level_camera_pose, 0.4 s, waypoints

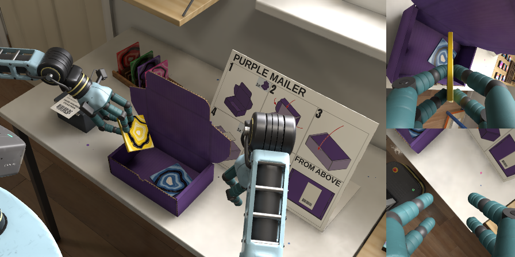R 117 795 632, -5 97 25, 98 0 19, 43, tips 19 -30 131, 19 30 131, -19 30 131, -19 -30 131. L -167 883 907, 66 74 -9, 72 -66 -20, 0, tips 19 7 130, 19 -9 130, -19 -8 130, -19 8 130. Base. Camera 1061, 0 70 71, 100 0 0
R529699408495597525598500519043t500500500i500500500m500500500r500500500 L458721477566574491572434480000t500500500i500500500m500500500r500500500 B500500500

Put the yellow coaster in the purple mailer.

Ri500501501m500501501r500499501 L473722468568572485570430484000t500474483i500538469m500537470r500462470
